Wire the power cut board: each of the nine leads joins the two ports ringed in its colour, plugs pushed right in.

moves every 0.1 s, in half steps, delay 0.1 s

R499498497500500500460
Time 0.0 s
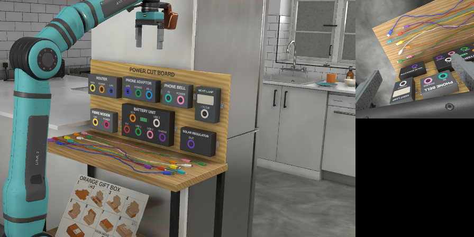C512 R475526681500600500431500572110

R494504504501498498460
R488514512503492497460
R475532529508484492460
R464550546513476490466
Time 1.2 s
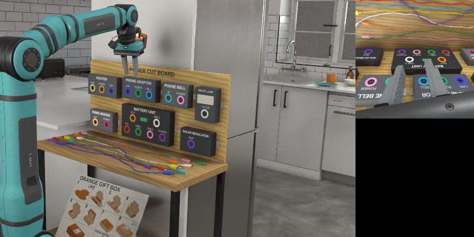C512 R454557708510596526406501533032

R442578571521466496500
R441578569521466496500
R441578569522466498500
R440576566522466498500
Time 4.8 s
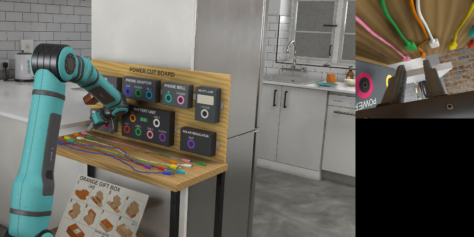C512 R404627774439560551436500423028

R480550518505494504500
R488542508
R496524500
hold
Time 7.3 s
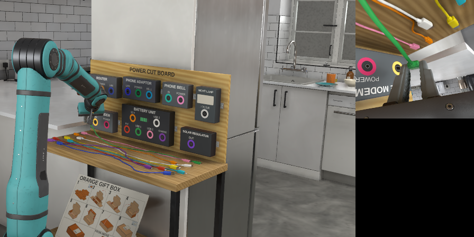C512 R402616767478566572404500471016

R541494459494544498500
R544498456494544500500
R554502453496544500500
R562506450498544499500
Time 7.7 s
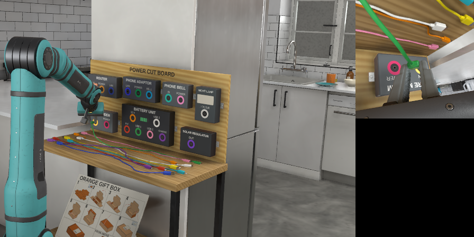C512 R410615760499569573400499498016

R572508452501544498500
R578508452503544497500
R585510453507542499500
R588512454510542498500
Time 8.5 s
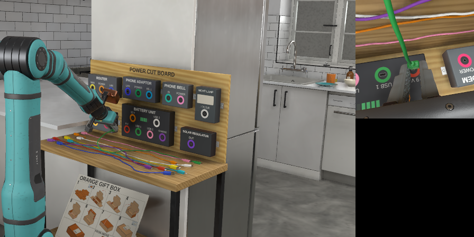C512 R439620744537563569412499548016

R569508470509526493500
R545506480504518495500
hold
R507498494501504498500
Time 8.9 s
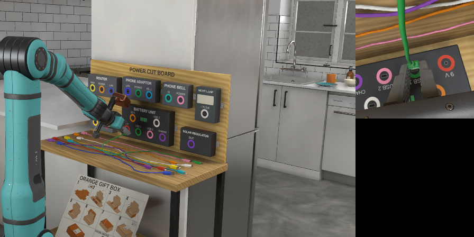C512 R451622739550558565421500561016

hold
hold
hold
R509498510
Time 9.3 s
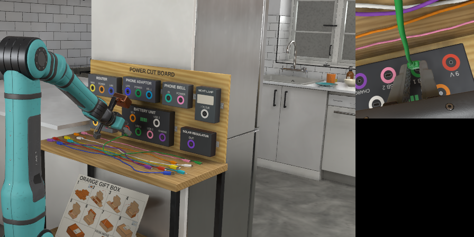C512 R451622739550557565421500562016

R519498523
R528498536
R531498539
R527496533
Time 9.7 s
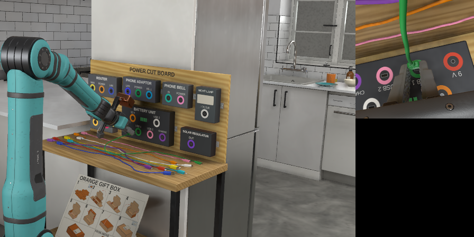C512 R455622744550557565421500561016

R520496524
R515496517
R515496517
R516502518
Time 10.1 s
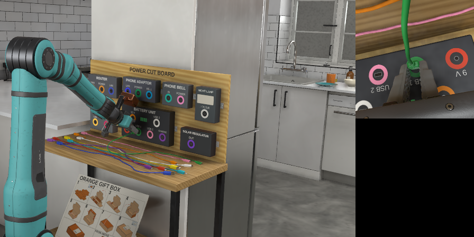C512 R458622748550557565421500561016

R515504517
R514504514
hold
hold
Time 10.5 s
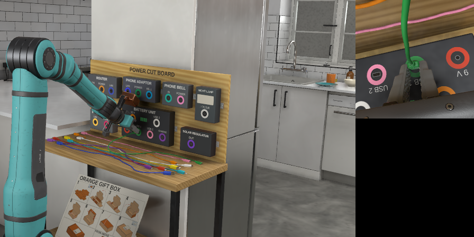C512 R459622749550558564421500561016

R507502505
R501498498501500498514
hold
R501498498
hold
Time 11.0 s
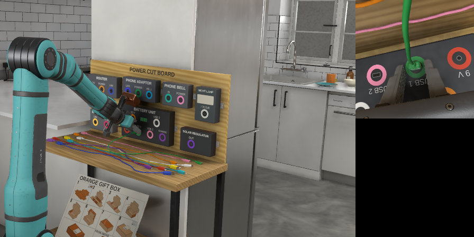C512 R460622749551557564421500562030

R495492491
R491486485
R484476476
R480454459502504501500
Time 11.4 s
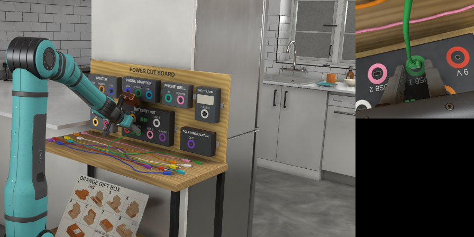C512 R458621747551557565421500562030

R482434445502512501500
R506424438503522503500
R534424440505534504500
R559440442506540502500
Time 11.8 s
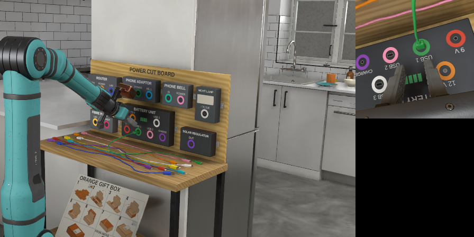C512 R458608737557557559429498571030

R570454440506542502505
R578470437506542502500
R584482433506544502500
R591494432504544502500
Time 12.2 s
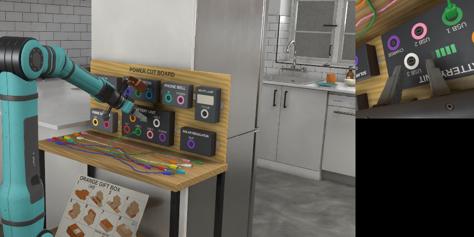C512 R472602726570556544450494587035

R594504431504544500500
R598512430504544500500
R596518430504544500500
R596522432504542500500
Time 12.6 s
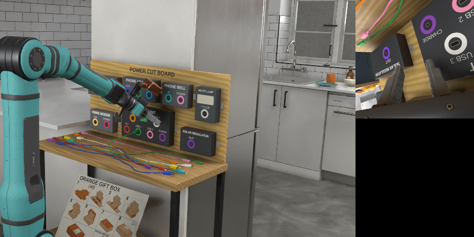C512 R489604713579556525476490597035

R590526434504542500500
R585532436504544500500
R577536439504544500500
R569542444504544500500
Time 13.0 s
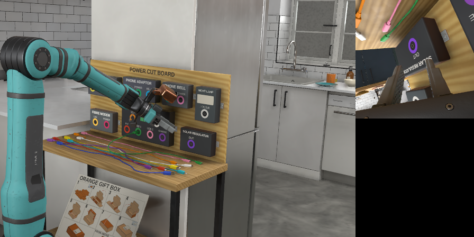C512 R505610702583556505502487599035

R563544448504544500500
R555550451504544500500
R546552456504542500500
R534548464504536500500
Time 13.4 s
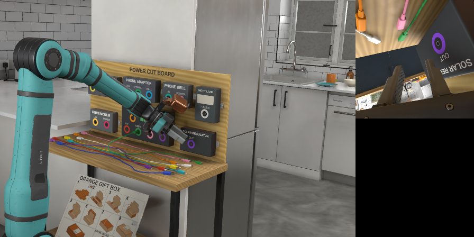C512 R515619693581556485529484594035

R524538473503528499500
R511522485
R503510493500508500500
hold
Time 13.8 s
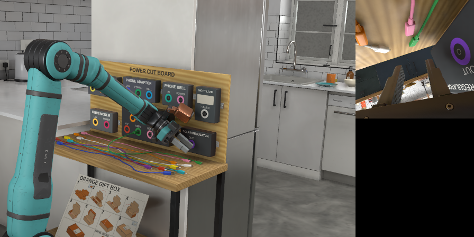C512 R518625690579556476540483590035

hold
R513504499500498500500
R527514498
R545532495
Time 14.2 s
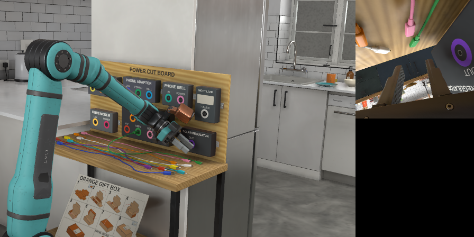C512 R520626690579557476540483590035

R554546494
R546548493500498500500
R531540493
R511522494
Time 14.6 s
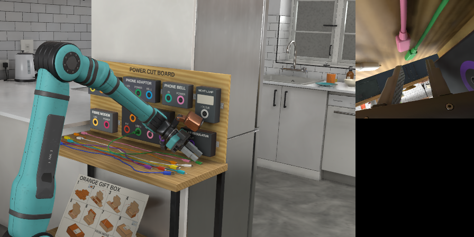C512 R529634689579557476540483590035

R502508496500500500492
R493500495495502502500
R488500493487504505500
R483502489482510508500
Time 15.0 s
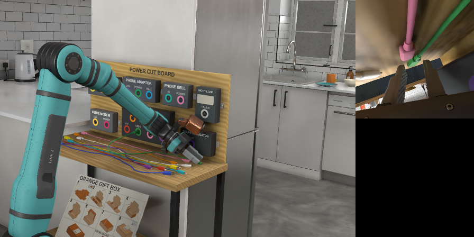C512 R528636688578557475540485590027

R479502487481516509500
R476504484485522509500
R475506483488528508500
R476506484493530506500
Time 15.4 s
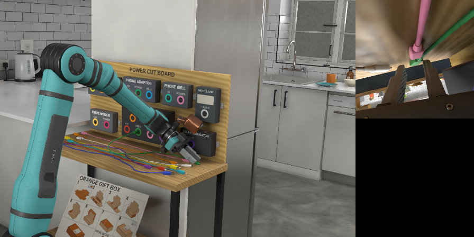C512 R525635686571557459552497585028

R480506485496528505500
hold
R493506491498510504472
R496506494
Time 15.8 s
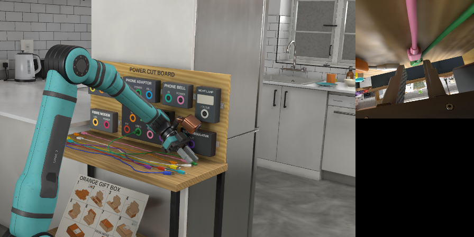C512 R522636684565557450562498578015

hold
R499504497499500502500
hold
hold
R493490497499498502500
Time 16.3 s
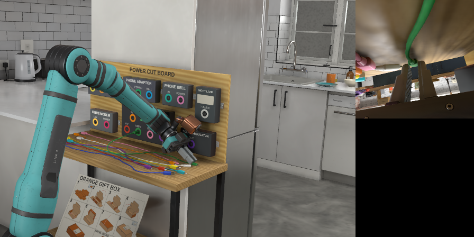C512 R522636684564557449563499578012

R487472499499496502500
R471442507499488502500
R458422517502478501500
R448420526502466501500
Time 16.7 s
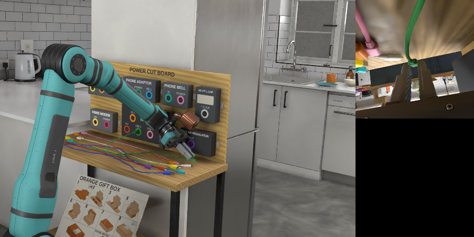C512 R518628686567558453557500582012

R448426530502460501500
R444436540500458500500
R440440544500458500500
R434446550502456501500
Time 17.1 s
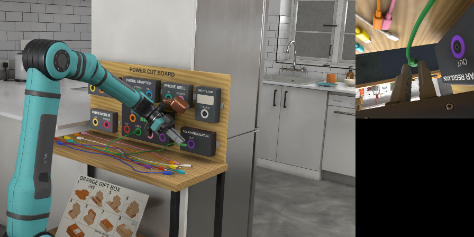C512 R508616693577558472534500594012

R430446553502456501500
R426446558502456501500
R424446564502456501500
R421448565502456501500
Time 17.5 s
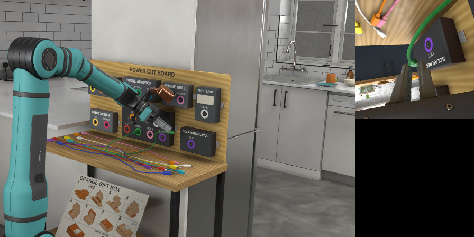C512 R494606704581558494507500600012

R420448566502456501500
R418448566502456501500
R420448566502456501500
R422450563502456501500
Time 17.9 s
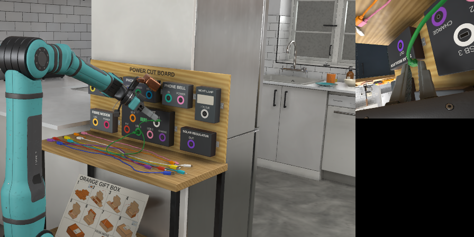C512 R480597717580558517479500598012

R425452560502456501500
R429454555501456498500
R432456554500456500500
R436456549502456501500
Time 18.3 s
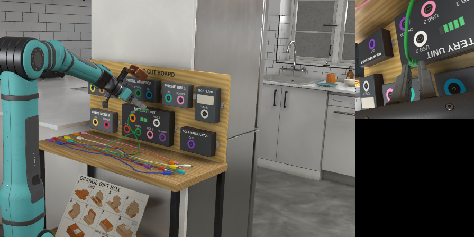C512 R466589727572558538453501588012

R440456546502456501500
R441460543502456501500
R444462540502458501500
R454466533502462501500
